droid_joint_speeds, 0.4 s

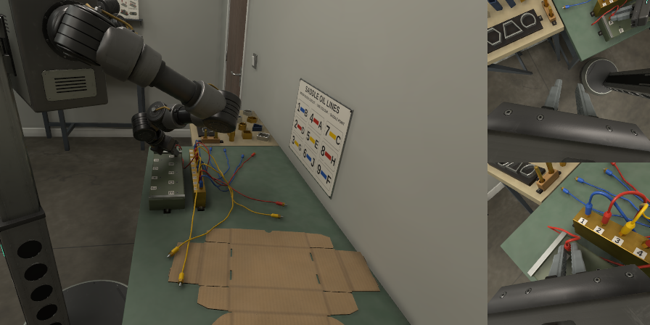R joints 61 19 -116 121 -28 -86 -48, 409 -52 964, 69 21 -70, 29 -96 0, 11. L joints 115 67 -115 125 -59 11 80, 442 324 1184, 14 -38 -91, -94 -34 -1, 27. Torso joints 922. Base. Camera -186 -1026 1496, 64 63 -44, 73 -68 9

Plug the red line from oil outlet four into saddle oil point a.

[0.08, -0.05, -0.11, -0.01, 0.00, 0.01, 0.13, 1.00, 0.00, -0.01, 0.00, -0.01, 0.00, 0.00, 0.00, 0.75, -0.001, 0.000, 0.000, 0.000]
